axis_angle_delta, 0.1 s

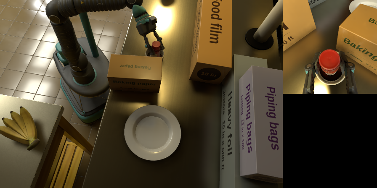R 493 290 1001, 80 0 -60, 1 -100 1, 41. Camera 939 -105 1760, -35 25 -90, 56 83 1

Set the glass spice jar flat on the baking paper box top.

position: 0.0 0.0 0.0; rotation: -0.37 0.92 -0.10 0.1; gripper: 3.0
